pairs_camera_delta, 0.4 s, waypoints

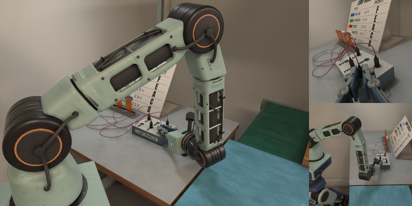R 34 98 939, -42 -14 89, 90 -18 40, 10. Camera 554, 2 -90 -43

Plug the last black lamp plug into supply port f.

position x=+0 y=+11 z=+6 rotation rx=-1.0 ry=+0.2 rz=-0.3 grip=-10
